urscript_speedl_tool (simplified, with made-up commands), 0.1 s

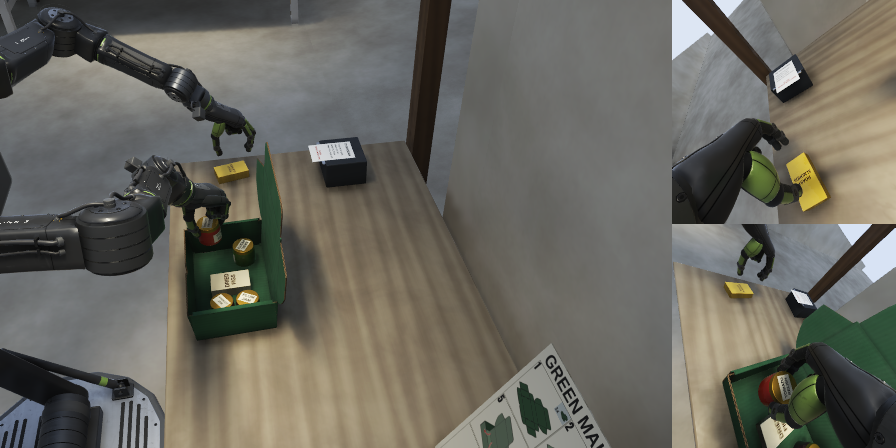R -272 861 960, 1 100 -1, 63 0 78, 43, tips 14 17 124, 24 75 125, 7 76 126, -10 43 56, -22 41 51. L -263 896 1302, 0 100 -1, -93 -1 -37, 60, tips 15 -9 124, 24 -84 126, 6 -84 125, -10 -40 66, -22 -39 59. Base. Camera 989, 0 67 75, 100 -1 0

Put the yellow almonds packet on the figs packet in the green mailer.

right: speedl(in_tool([0.013, 0.020, 0.201, 0.03, 0.12, 0.08]), a=5)
right: rq_move(180)
right: set_thumb([0.000, 0.000, 0.000])
right: set_index([0.000, 0.000, 0.000])
right: set_middle([0.000, 0.000, 0.000])
right: set_ring([0.000, 0.000, 0.000])
right: set_little([0.000, 0.000, 0.000])
left: speedl(in_tool([-0.030, 0.045, 0.170, 0.00, 0.00, -0.17]), a=5)
left: rq_move(4)
left: set_thumb([0.010, 0.054, -0.010])
left: set_index([0.000, -0.035, 0.000])
left: set_middle([0.000, -0.083, 0.000])
left: set_ring([0.000, 0.000, 0.000])
left: set_little([0.000, 0.000, 0.000])
set_base([0.000, 0.000, 0.00])
